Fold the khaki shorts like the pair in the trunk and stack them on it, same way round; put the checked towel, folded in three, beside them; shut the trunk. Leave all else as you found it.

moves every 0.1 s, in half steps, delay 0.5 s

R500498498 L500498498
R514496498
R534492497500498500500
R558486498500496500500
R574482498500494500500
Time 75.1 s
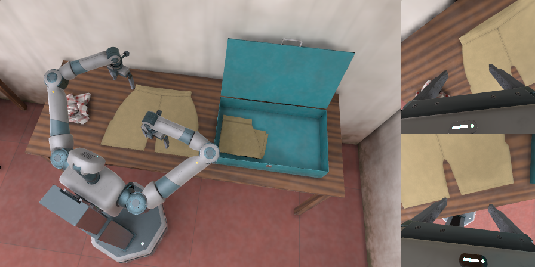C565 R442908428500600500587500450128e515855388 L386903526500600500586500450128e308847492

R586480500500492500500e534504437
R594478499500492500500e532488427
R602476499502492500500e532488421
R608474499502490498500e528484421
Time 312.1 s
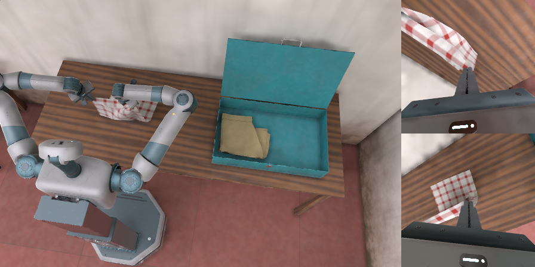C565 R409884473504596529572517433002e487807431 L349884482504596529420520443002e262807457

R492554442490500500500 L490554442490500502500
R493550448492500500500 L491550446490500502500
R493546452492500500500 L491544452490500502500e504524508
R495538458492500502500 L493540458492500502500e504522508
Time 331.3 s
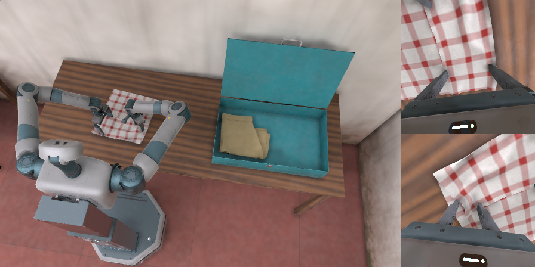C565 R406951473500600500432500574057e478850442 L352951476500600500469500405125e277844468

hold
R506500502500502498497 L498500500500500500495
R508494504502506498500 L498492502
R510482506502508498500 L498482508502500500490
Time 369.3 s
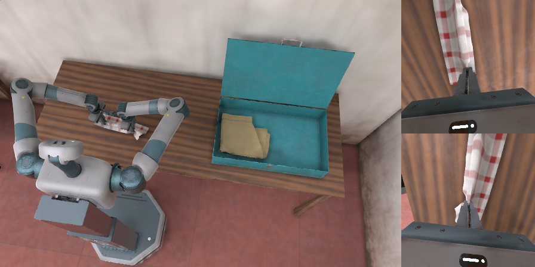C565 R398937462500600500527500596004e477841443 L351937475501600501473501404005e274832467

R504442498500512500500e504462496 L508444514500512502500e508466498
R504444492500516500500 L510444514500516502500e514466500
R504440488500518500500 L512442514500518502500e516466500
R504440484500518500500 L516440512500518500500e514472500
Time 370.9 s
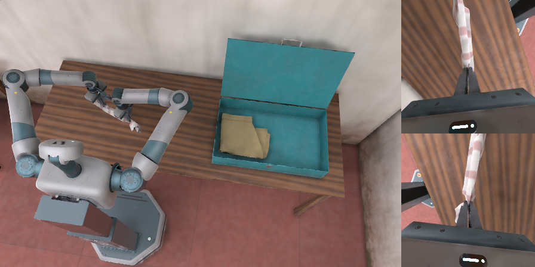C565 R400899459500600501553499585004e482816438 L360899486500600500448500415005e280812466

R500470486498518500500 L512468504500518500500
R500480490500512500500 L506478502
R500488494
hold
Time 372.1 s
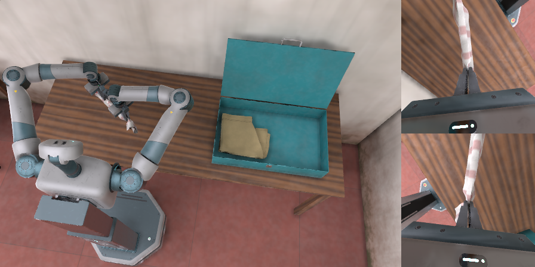C565 R400887454500600501569500573004e483808435 L365886488501600500432501427005e283806465

B502490498
B502485497
B503480496
L506498498 B504475495
B505469494
B505464493
B506460492
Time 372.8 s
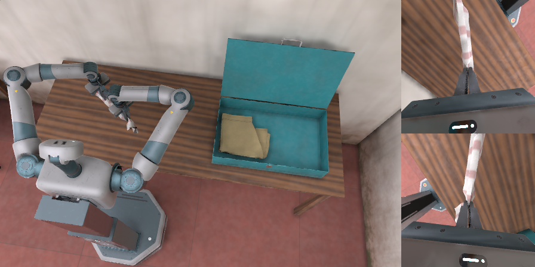C565 R403887454500600501569499573004e486808434 L367886488501600500432501427005e287806466

B506456491
B507452490
B508448489
B509444489
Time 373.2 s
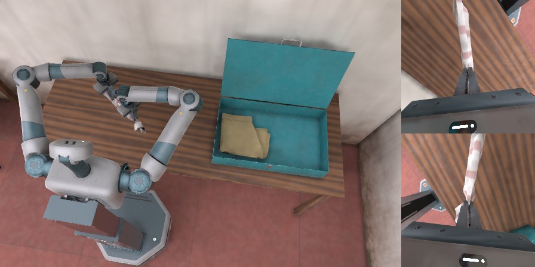C565 R416887454500600501570499571004e500808432 L381886488501600500430501428005e302807467

B509440488
B509436487
B509434486
B510431486
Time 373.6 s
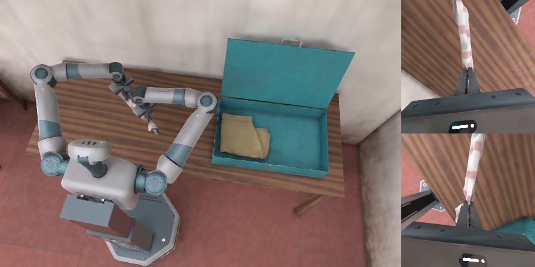C565 R438887452500600501572500570004e523808428 L404886487501600500429501430005e325807468

B510429486
B511427486
B511425485
B511424484
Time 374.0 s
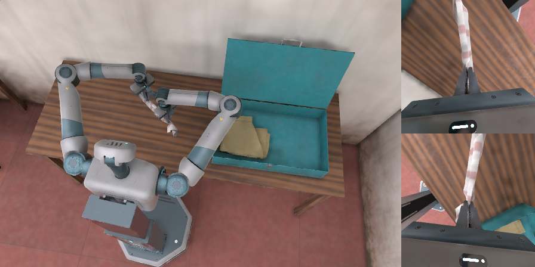C565 R468887449500600501574500567004e552808422 L435887486501600500426501433005e356807469

B511423484
B511423484
R500498496 B511422485
B511422485
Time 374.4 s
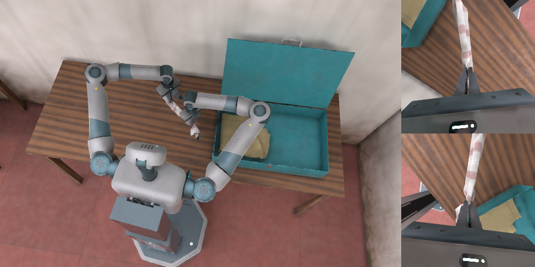C565 R502887444500600501577500564004e586808414 L471886482501600500423501436005e392806469

B511423485
B511424484
B511425484
B510426485
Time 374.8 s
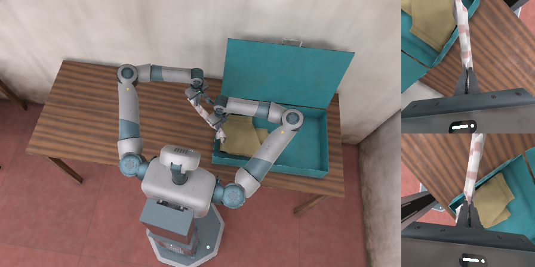C565 R539887437500600501580500560004e621808403 L510886477501600500421501439005e431806467

B510428486
B510431486
B510434486
B509436487
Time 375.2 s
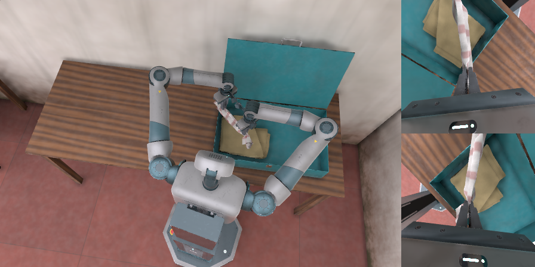C565 R576887429500600501582500557004e656808391 L549886469501600500418501443005e468806464

B509439488
B508443489
B508447489
B507450490
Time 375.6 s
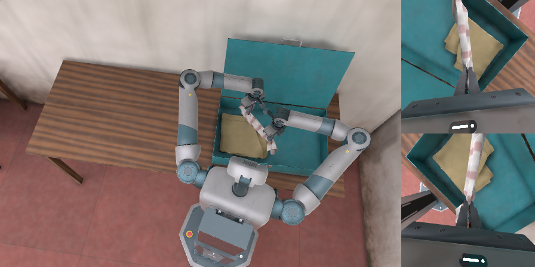C565 R609887419500600501585500553004e687808378 L584886461501600500416501446005e503806459

B507455491
B506459492
B506464493
B505469494
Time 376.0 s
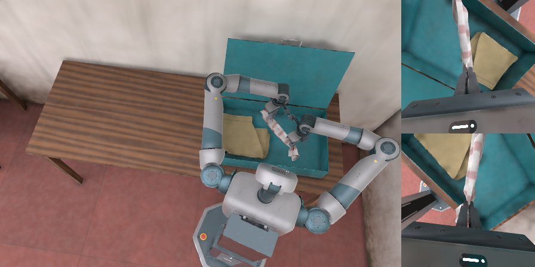C565 R637887410500600501586500550004e713808367 L613886453500600500414500449005e531806454

B504474494
B503479495
B502484497
B502489498
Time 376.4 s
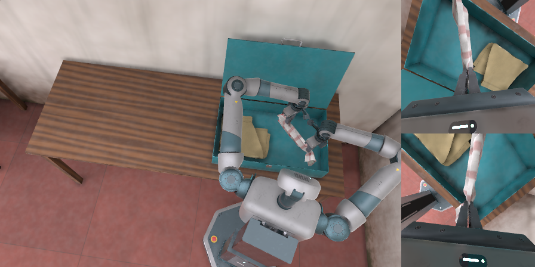C565 R657887403500600501588500548004e731808359 L634886446501600500412501452005e551806449

B501494499
hold
hold
hold
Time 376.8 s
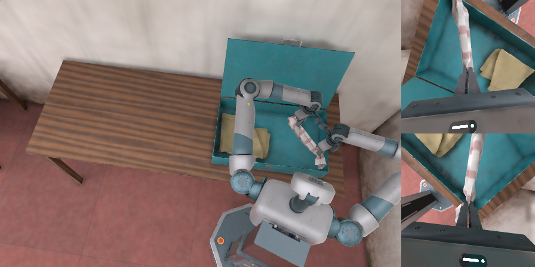C565 R669887399500600501588500547004e741808354 L646886442500600500412500453005e562806447

hold
hold
hold
hold
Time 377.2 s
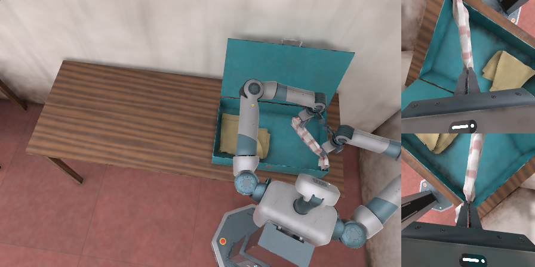C565 R671887398500600501589500546004e742808353 L649886442501600500412501453005e564806447

L498498498
hold
hold
hold
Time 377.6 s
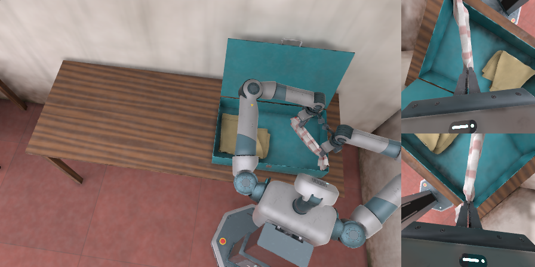C565 R671887398500600501589500546004e742808353 L648886442501600500412501453005e564807447

hold
hold
L500498500
R498498502500508500500 L506498504500508500500
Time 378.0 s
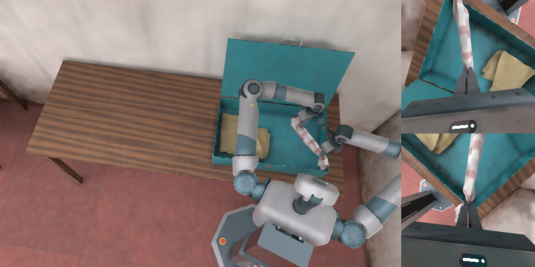C565 R671887398500600501589500546004e742808353 L648886442501600500412501453005e564806447

R498500506500514500500 L514500512500514500500
R500500512500520500500 L522502517500520500500
R500502514500522500500 L529502523500522500500
R500502518500524500500 L533502527502524500500
R500502518500524500500 L537502529502524500500
R501502520500524500500 L539502531502524500500
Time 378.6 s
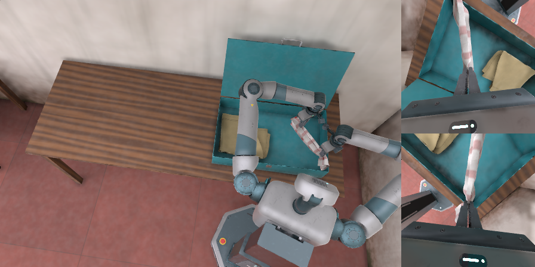C565 R671887398500600501589500545004e742808353 L649886442501600500411501455005e565807447

R501502520500522500500 L541502533502522500500
R501502522500522500500 L543502533502522500500e550514495
R499502522500522500500 L543504533500522500500e550514493
R499504522500524500500 L543504531500524500500
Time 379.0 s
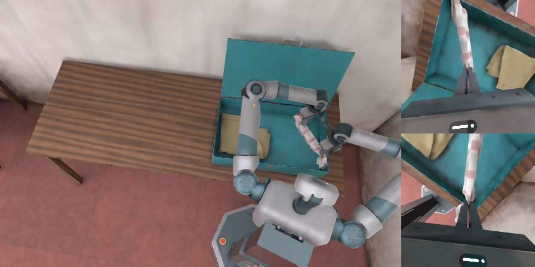C565 R671887401500600500594500533004e741808355 L654887446501600500406500466005e569810447

R499504520500524500500 L543504531502524500500
R501504520500524500500 L541506529502522500500
R500504518502522500500 L539506525502522500500
R500506514502522500500 L537508519502522500500
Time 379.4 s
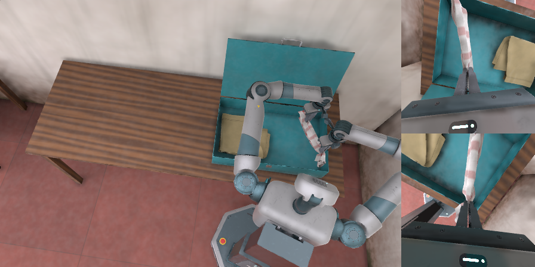C565 R671888405500600500598500521004e739809357 L661888452500600500402500479005e577812446

R500508512500522500500 L534508515502522498500
R500514510500520500500 L532514511502520498500
R500522508500518500500 L530522509502518498500
R500532508500516500500e496516510 L530534507502514500500
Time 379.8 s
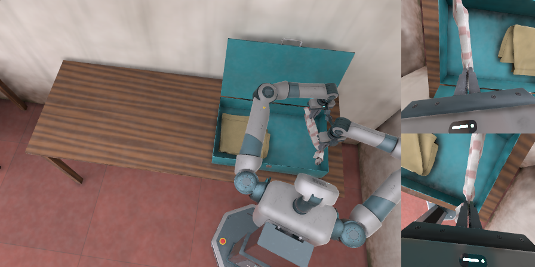C565 R671889409500600499600500508004e738809358 L668889458500600500400500492005e585815445

R502542506500514500500 L528542505502514500500
R502548504500514500500 L524548503502512500500
R502552502500512500500 L518552502500512500500e530534493
R500550500500510500500 L512550500500510498500
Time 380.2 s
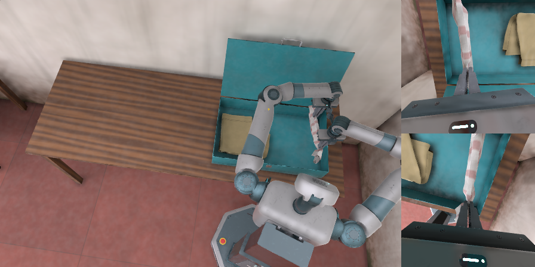C565 R671891411500600500600500496004e737810359 L674891460500600500400500504005e591818444

R500550500 L506550500
R500552496 L504550498502502498500
R500554498 L502552498
R500554496 L500554498
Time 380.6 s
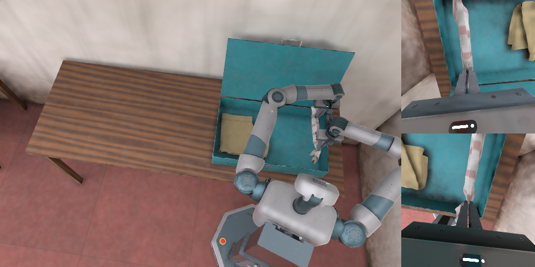C565 R672898413500600500599500488004e737814361 L678898461500600500401500512005e596823443

R502554498 L500554498
R502554496 L500554500
R500552498e496532508 L500552500e516530498
R500548496 L500548498e514530496
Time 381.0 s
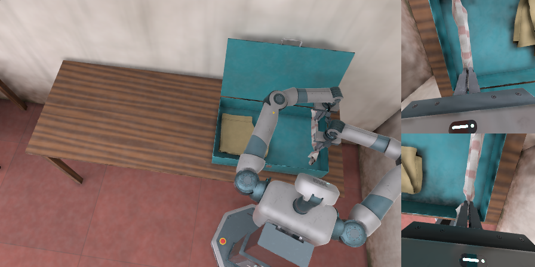C565 R672907413500600500599500484004e737819362 L680907462500600500401500515005e597828443

R500544498 L498542498e514526496
R500538496 L500536498
R498530498 L498528500
R498518498 L500516500
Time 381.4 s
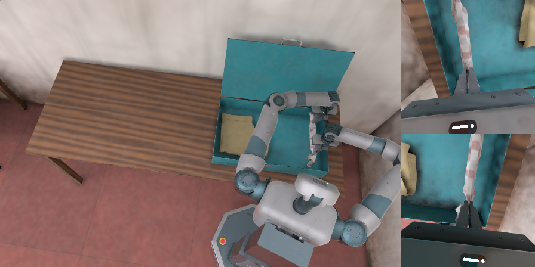C565 R673916413500600499599500484004e737825363 L680916462500600500401500515005e598833443

L498508498
L498502498
hold
hold
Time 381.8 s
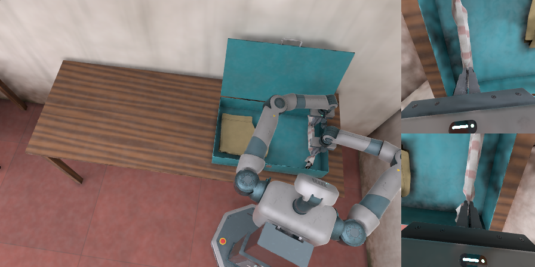C565 R673924413500600500599500484004e737829364 L680924461500600500401500515005e599837443

hold
hold
hold
R496504498 L496504498
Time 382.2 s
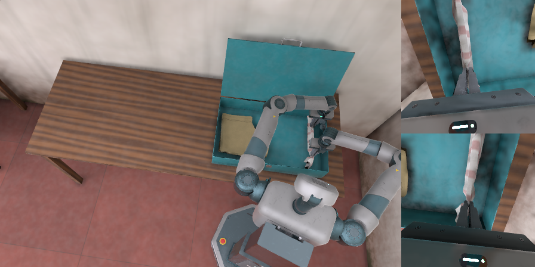C565 R673925413500600500599500485004e737830364 L680925462500600500401500515005e599838443

R494512498 L494510500
R492518498 L490518500
R490520498 L488520500
R486520500502500504500 L484520502500500504500
R480520501502500508500 L480518503502500508500
R474518503502500510500 L476516503502500512500
R472516503502500512500 L472516503502500512500
R470516503502500512500 L468516503502500512500
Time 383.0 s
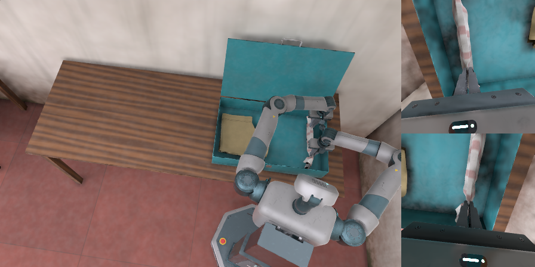C565 R672928413500600500599500485004e736832365 L680928462500600500401500515005e598839443

R468516503502500514500 L466516505502500512500
R466516503502502514500 L466518505504500514500
R464518503502502518500 L464518505504500516500
R462520503505500520500 L462520503505500520500
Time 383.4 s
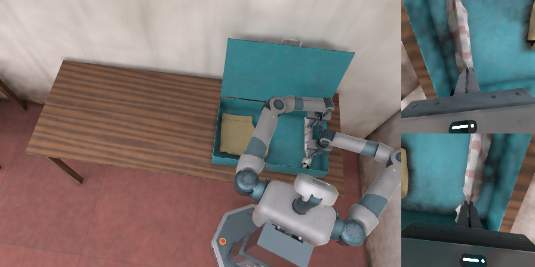C565 R669931413496600500599504485004e736836366 L677931462496600501401496515005e599841443

R462520503505500520500 L462520505505500520500
R462520503505500520500 L464520503505500520500e534512485
R462518505505500520500 L464518505505500520500e530514485
R464516503505500520500 L464514505503500520500e526516485
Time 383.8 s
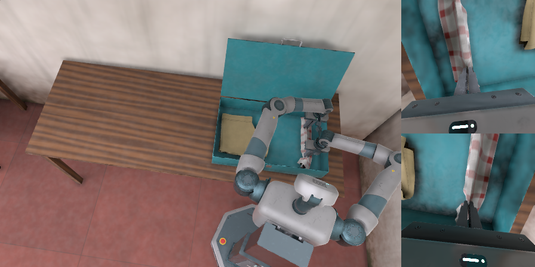C565 R664934414489599501598511485004e737840365 L671934463489599502402489515005e600842442

R464514503505500520500e506536490 L464514505502500518500e524518487
R466514503502500518500 L466512503502500518500
R468512503502500518500 L466510505504500516500
R468512503502500518500 L468512503504500516500
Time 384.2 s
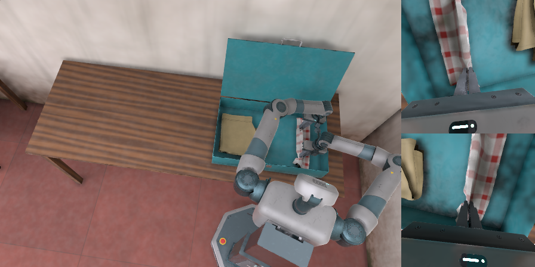C565 R658938415478598503596522485004e738846364 L666938464478597504404477515005e603843441

R470510503502502518500 L470510503504500516500
R474508503504500518500 L474508503504500518500
R478506501504500516500 L478506503502500516500
R486504500502500512500 L484504500502500512500
